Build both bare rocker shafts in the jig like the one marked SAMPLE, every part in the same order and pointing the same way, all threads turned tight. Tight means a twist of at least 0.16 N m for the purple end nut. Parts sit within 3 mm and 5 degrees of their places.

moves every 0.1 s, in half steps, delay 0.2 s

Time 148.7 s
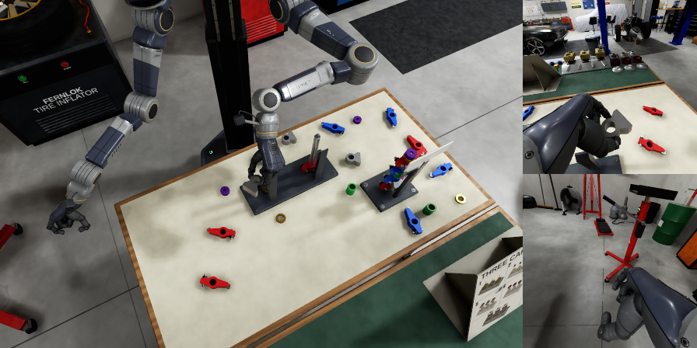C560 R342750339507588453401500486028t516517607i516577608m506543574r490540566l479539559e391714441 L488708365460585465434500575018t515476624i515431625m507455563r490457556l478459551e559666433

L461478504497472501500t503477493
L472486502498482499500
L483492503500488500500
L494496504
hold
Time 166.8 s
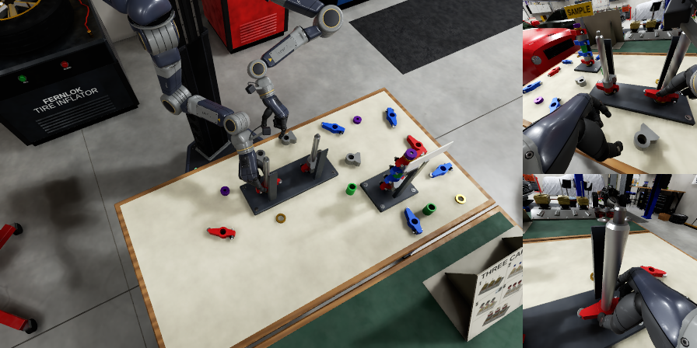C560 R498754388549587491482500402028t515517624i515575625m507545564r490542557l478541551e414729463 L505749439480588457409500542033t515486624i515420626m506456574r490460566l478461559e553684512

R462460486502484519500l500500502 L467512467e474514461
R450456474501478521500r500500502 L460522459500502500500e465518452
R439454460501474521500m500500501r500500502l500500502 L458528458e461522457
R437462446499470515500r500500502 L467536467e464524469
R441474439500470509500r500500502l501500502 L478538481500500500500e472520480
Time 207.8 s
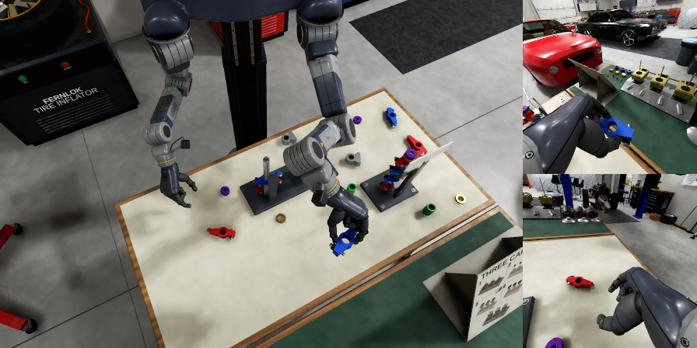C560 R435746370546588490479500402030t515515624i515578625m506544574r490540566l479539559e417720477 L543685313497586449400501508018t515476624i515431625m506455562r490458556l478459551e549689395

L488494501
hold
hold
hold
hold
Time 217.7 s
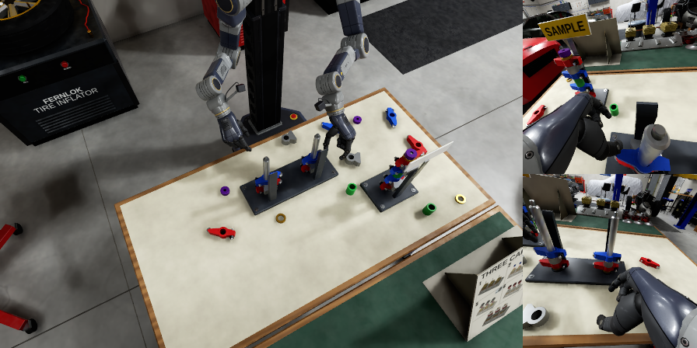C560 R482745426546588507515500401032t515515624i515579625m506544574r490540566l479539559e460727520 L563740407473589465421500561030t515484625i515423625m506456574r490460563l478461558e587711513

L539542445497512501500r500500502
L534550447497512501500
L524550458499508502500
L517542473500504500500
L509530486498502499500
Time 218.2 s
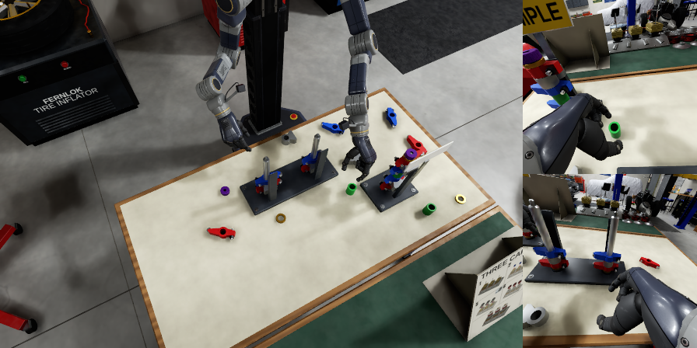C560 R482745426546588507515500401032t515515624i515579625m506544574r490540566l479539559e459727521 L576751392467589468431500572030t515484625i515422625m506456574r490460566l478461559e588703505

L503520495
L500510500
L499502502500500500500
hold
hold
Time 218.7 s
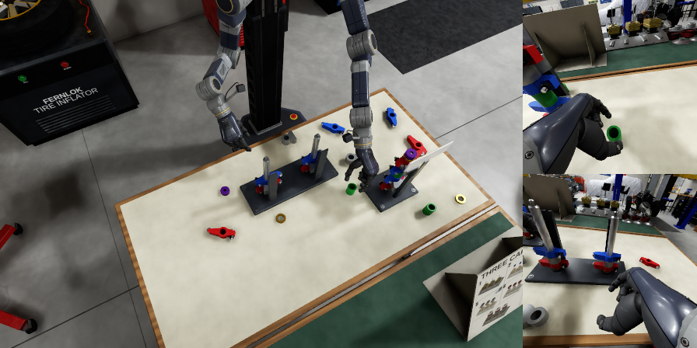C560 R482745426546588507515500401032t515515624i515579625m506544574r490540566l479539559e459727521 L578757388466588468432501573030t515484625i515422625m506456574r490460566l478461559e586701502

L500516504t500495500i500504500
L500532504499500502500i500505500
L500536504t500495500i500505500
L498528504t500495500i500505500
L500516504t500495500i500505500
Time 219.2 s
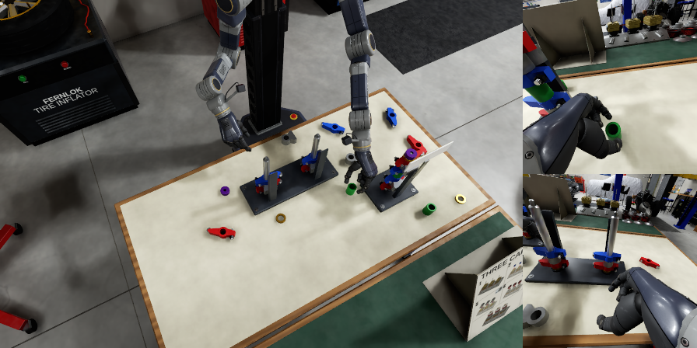C560 R482745426546588507515500401032t515515624i515579625m506544574r490540566l479539559e459727521 L578763388466588468432500573023t515480625i515427625m506456574r490460566l478461559e584701501

Lt500495500i500505500
Lt500495500i500505500
Lt500497499i500502499
Lt500492498i501508498m500500499r500500499l501500499
Lt501486496i502514496m500500497r500500497l501500497
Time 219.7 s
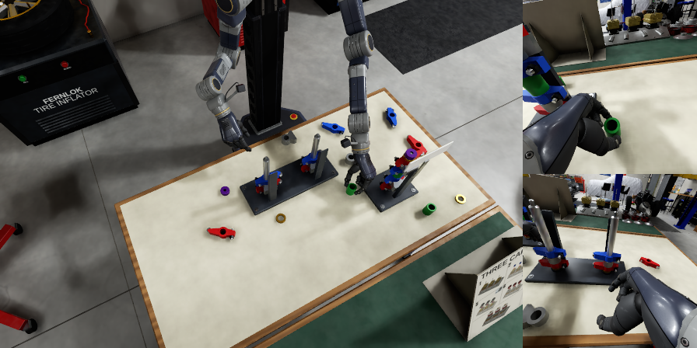C560 R482745426546588507515500401032t515515624i515579625m506544574r490540566l479539559e459727521 L578765389466588468432500573016t516475625i515431626m506456574r490460566l478461559e583701501

L499498502t501484496i502515496
L499496502i502516496m500500497r500500497l501500497
L499488502m500500497r500500497
L501478503m500500497l500500498
L500468504m500500497r500500497l500500498
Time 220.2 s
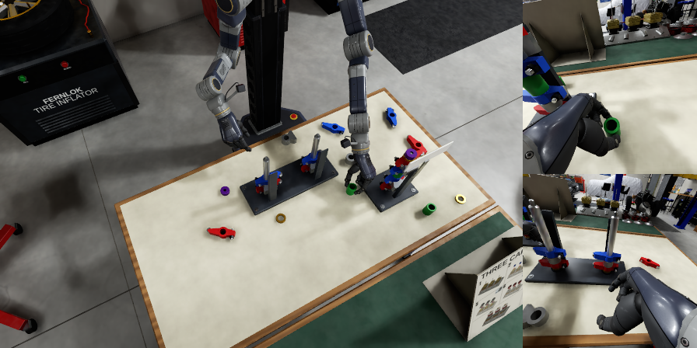C560 R482745426546588507515500401032t515515624i515579625m506544574r490540566l479539559e459727521 L577765388466588468432500573014t515474624i516433625m506456570r490460562l479461555e583701501

L500462504
L495456506500498500500m500500497r500499497l500499498
L488448512500494500500
L478432518500492500500m500500497l500499498e515506511
L468416525500488500500m500499498r500499499e514504509
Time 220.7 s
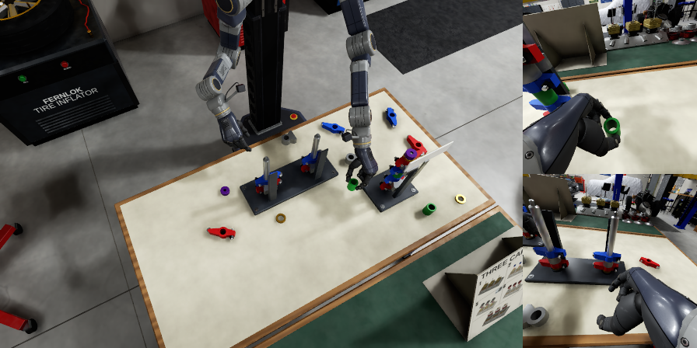C560 R482745426546588507515500401032t515515624i515579625m506544574r490540566l479539559e459727521 L577756389466588467431500572014t515474624i516433625m506456565r490460558l479460553e586702503

L462402529500486500500
L456392532502484501500
L452388535502480501500t502484496r499499499l500499500
L447390537500480500500
L441396541500478500500e477472469
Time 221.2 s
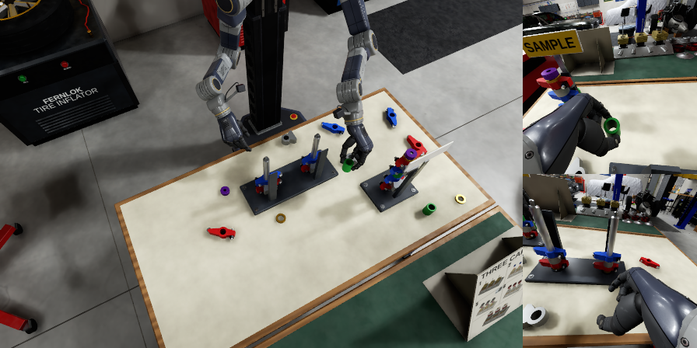C560 R482745426546588507515500401032t515515624i515579625m506544574r490540566l479539559e460727521 L566728397471588463421500561015t515474624i516433625m506455563r490458557l478459551e587703504

L435404544500474500500e467466462
L430418544500472500500
L429436542502472501500
L438460537502474501500
L451484530501480498500
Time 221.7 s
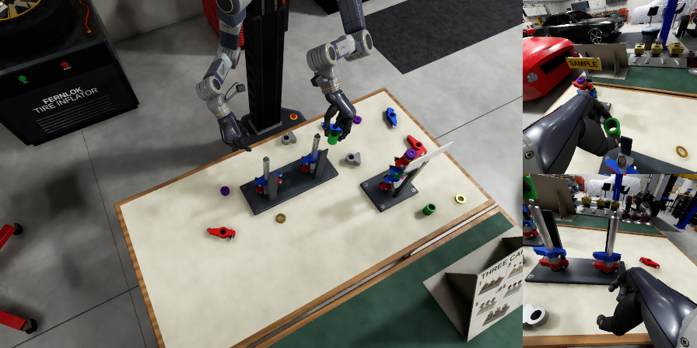C560 R482745426546588507515500401032t515515624i515579625m506544574r490540566l479539559e459727521 L549704407481588456408500540015t515474624i516433625m506455563r490458556l478458551e577696495

L471504519500488500500
L488512512500494500500
L497510505
L498504504
hold
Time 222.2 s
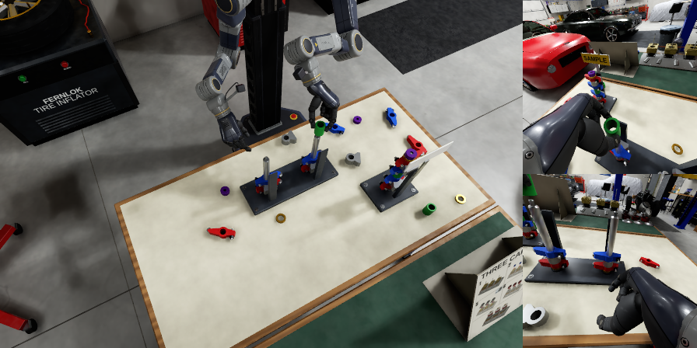C560 R482745426546588507515500401032t515515624i515579625m506544574r490540566l479539559e459727521 L542705411486588455404500529015t515474624i516433625m506455563r490458556l478458551e570695494

hold
Lt503484496i501515496r500499499
hold
L501504503502500501500
L499516502504500500500
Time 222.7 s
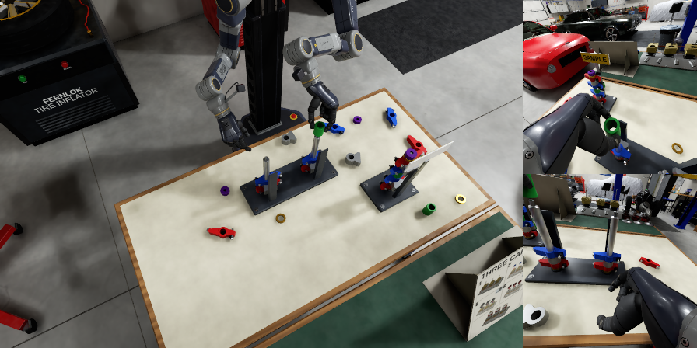C560 R482745426546588507515500401032t515515624i515579625m506544574r490540566l479539559e459727521 L541705411486588455404500529015t516473624i515432625m506455563r490457556l478458551e570695494

L497526501
L499530502503500499500
L501536503
L501542503
L500558504e508520517
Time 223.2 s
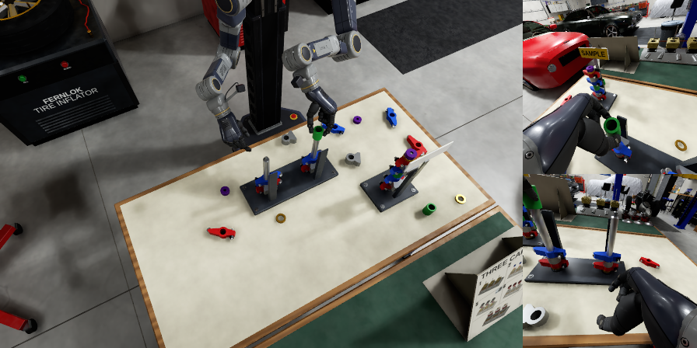C560 R482745426546588507515500401032t515515624i515579625m506544574r490540566l479539559e459727521 L541711411487590457404500529015t516473624i515432625m506455563r490457556l478458551e570696495

L500576504t501485496e508526521
L501586503e502530523
L501582503e499526521
L500566504e499518517
L500544504
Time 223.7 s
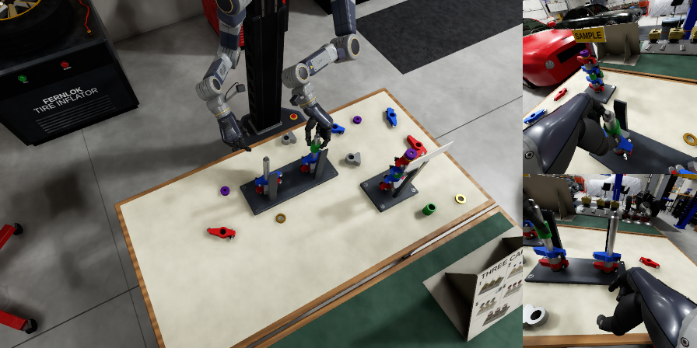C560 R482745426546588507515500401032t515515624i515579625m506544574r490540566l479539559e460727521 L541733411487590458404500530015t516473624i515432625m506455563r490457556l478458551e570704501

L500524504
L501508503
hold
Lt500488497i502513497
hold
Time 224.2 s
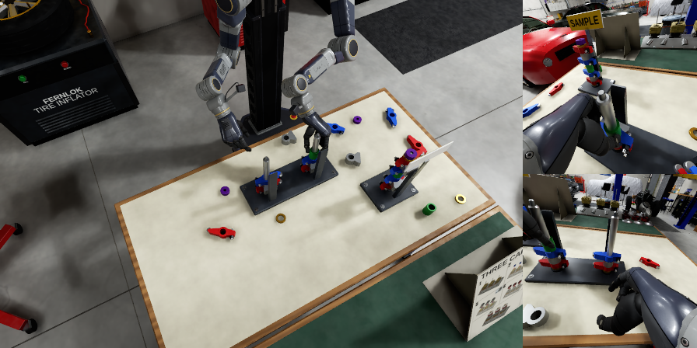C560 R482745426546588507515500401032t515515624i515579625m506544574r490540566l479539559e459726521 L541739411487590457404500530015t516473624i515432625m506455563r490457556l478458551e570706502

Lt500494499i501507499
Lt501500500i500501500
R506496505 L501492503t501501500i500499500
R515494511500496500500 L501482503t501502500i500498500
R530490521500490500500 L503472504t500503500i500497500
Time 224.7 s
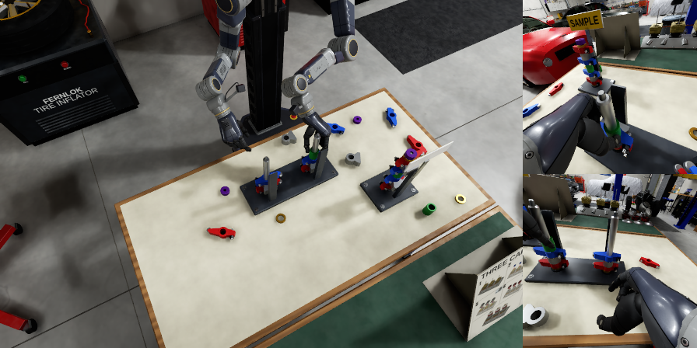C560 R482745426546588507515500401032t515515624i515579625m506544574r490540566l479539559e459726521 L541739411487590458404500530017t516475625i515431626m506455563r490457556l478458551e570706502

R550484530499482502500 L504464506t500508500i500493500m500501503r500501502l500501501
R572480539499472502500 L509464513498502499500t499508500i500493500m500500506r500503503l500500503
R593476546499462502500 L521472521500506500500m500500506r500502506l500501504
R602476546497454501500 L535482534500508500500m500500506r500501504
R603478544496446503500 L549486545500512500500m500501505l501502504
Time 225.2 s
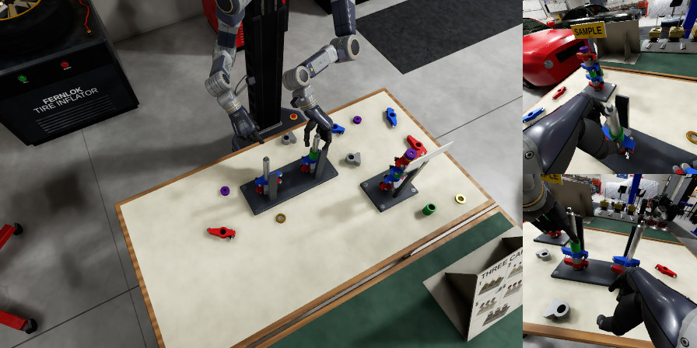C560 R498741435543589516535500406032t515515624i515579625m506544574r490540566l479539559e456726521 L543731414486589458405500531029t516483625i514423626m506456568r490460559l478459554e573706503

R599482538498440504500 L568490552500516500500r500500502e561538558
R592486530498438504500 L589496555500522500500m500500502r500500502l501501503e565542577
R583488526499438502500 L601506552500524500500r500500502e556544593
R570488524500440500500 L604510547500524500500r500500502l500500502e541538597
R558490523500444500500 L605512541500526500500r500500502e529532593
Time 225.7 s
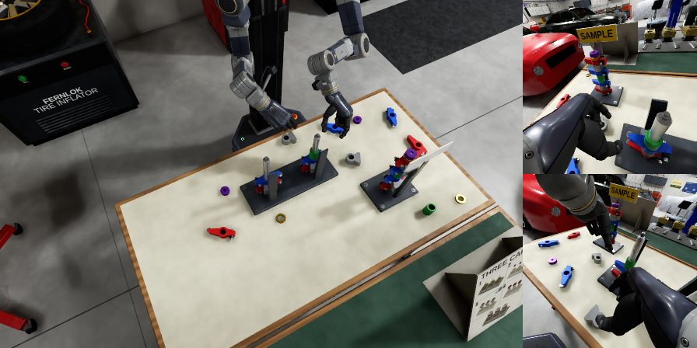C560 R523737445526590534579500439032t515515624i515579625m506544574r490540566l479539559e483729508 L563730427479589461412500547030t515484625i515422626m506456574r490460564l479461559e588717521

R548492520500448500500 L606516537500526500500r500500502e519526586
R542494518503454499500e539486461 L606518533498524499500e511518574
R537496515503460499500e501494461 L603516531498522499500
R533498515503462499500e470502455 L596516532500522500500
R527498517503462499500e461502451 L589516531500522500500
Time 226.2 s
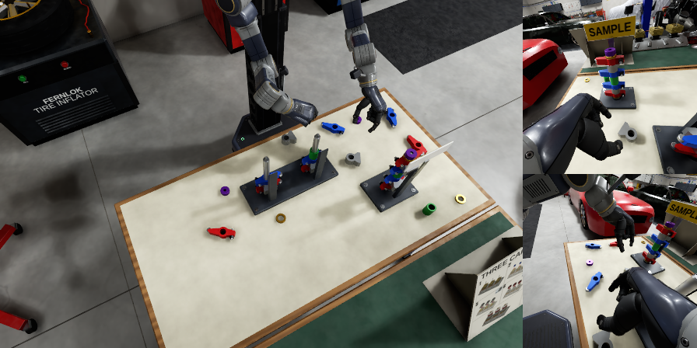C560 R536735450508590543598500482032t515515624i515579625m506544574r490540566l479539559e496725496 L592734437470589466425500566030t515484625i515422626m506456574r490460566l478461560e592723543

R526498519504464500500e468498451 L586516529500520500500
R526500519504464500500e474494452 L590516534501520498500
R525500518504464500500e481490451 L595516538498524499500
R525500521504462500500e488484450 L600516541498524499500
R529504523506458501500e496480447 L603516544500524500500
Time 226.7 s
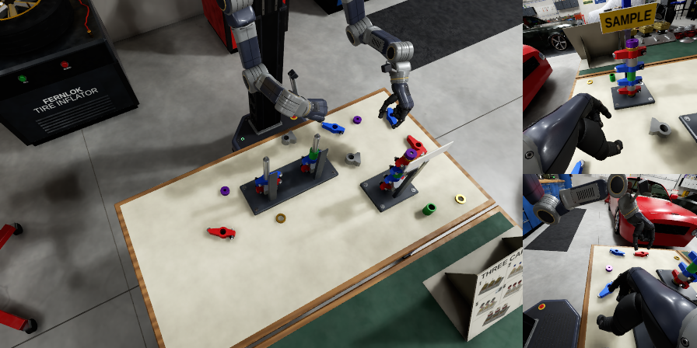C560 R543735455491588547599501517032t515515624i515579625m506544574r490540566l479539559e488724483 L617739446463589473440500580030t515484625i515422626m506456574r490460566l478461560e597722552

R539514525506450501500e518472444 L605516545499526502500
R552522527505446503500e535464446 L603516544499524502500
R558534523504456502500e538460452 L596516541500522500500
R558550514500472500500e536466466 L583514535498518499500
R558566503495490496500e535476483 L564510528498514499500
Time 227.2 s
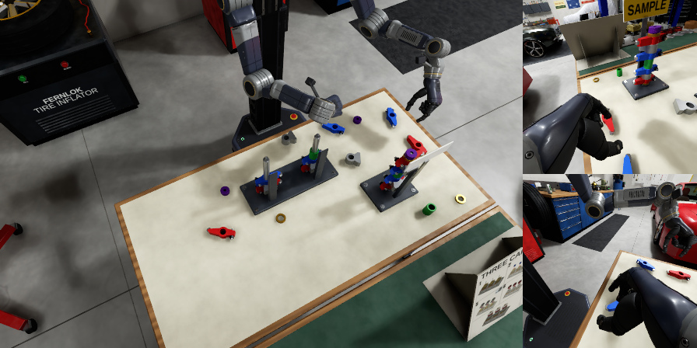C560 R554740461469585542582501558032t515515624i515579625m506544574r490540566l479539559e494715469 L645744458457588481459499591030t515484625i515422626m506456574r490460566l478461560e611713553

R557574496494504493500 L545506521500512500500
R549572494494508495500 L529502514500508500500
R536564495494508495500 L515502510
R519544498495506496500 L506500505501502498500
R506526501
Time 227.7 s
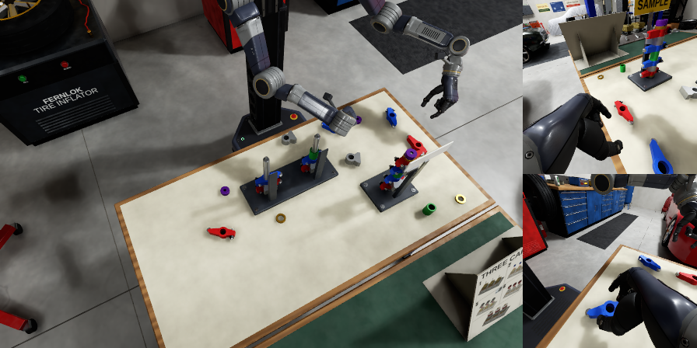C560 R569759460471588539581501559032t515515624i515579625m506544574r490540566l479539559e502710466 L657746464455588484468500595030t515484625i515422626m506456574r490460566l478461560e618707551

R500512500
hold
hold
hold
hold
hold
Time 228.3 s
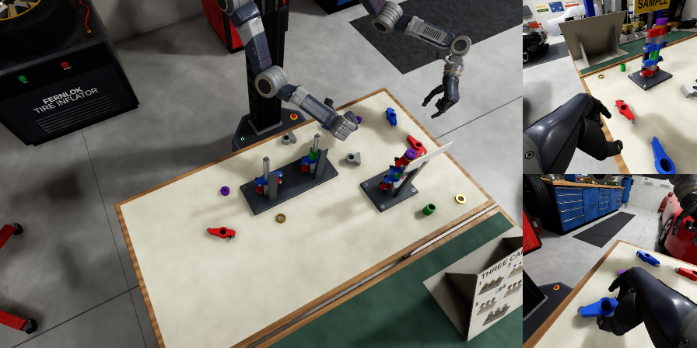C560 R570763460473588538582500558032t515515624i515579625m506544574r490540566l479539559e503710467 L658746464455588485468500595030t515484625i515422626m506456574r490460566l478461560e619707550

L495498502
L493500501
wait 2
R499500502t500501500i500499500
R497512501t500505500i500495500
R497522501501498498500
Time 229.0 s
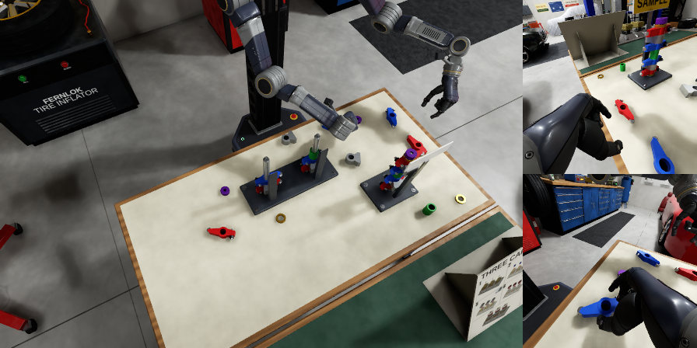C560 R570763460472588538582500558032t515515624i515579625m506544574r490540566l479539559e503710467 L657746464455588485468500595030t515484625i515422626m506456574r490460566l478461560e618707551

R495524502t500504500i500495500
R497520501t500504500i500495500
R497512501498500499500i500495500
Rt500503500i500495500
Rt500499500i500495500
